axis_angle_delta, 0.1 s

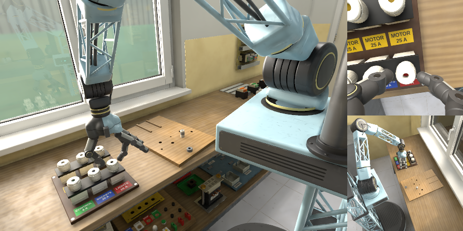R 540 326 102, 0 0 -100, -40 -92 0, 42, tips 0 -34 175, 30 125 157, 0 32 177, -30 124 157. Camera -50 644 544, 60 -69 -41, -77 -64 -5

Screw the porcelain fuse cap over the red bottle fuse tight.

position: 0.0 0.0 0.0; rotation: 0.00 0.00 1.00 22.9; gripper: 4.6; thumb: 0.0 -0.1 0.0; index: 0.0 0.0 0.0; middle: 0.0 0.1 0.1; ring: 0.0 -0.1 0.1
